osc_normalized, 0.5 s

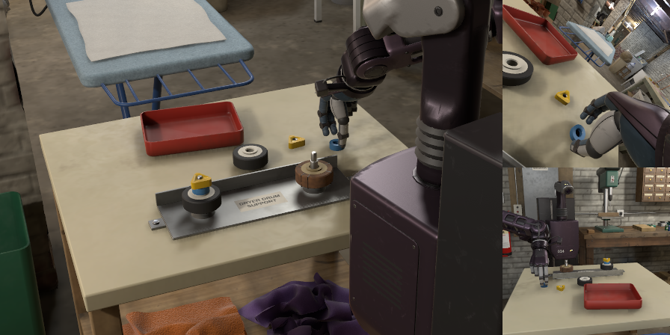R 504 -186 25, 0 1 -100, 98 -20 0, 35, tips 13 14 105, 20 61 106, 5 62 106, -8 35 48, -18 35 44. Base. Camera -524 557 661, 76 -43 -48, -51 -86 -5

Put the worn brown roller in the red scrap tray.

[-0.224, 0.264, 0.402, 0.000, 0.000, 0.000, -0.72, 0.000, -0.032, 0.000, 0.000, 0.048, 0.000, 0.000, 0.047, 0.000, 0.001, -0.003, 0.030, 0.006, -0.004, 0.029, 0.000, 0.000, 0.000]
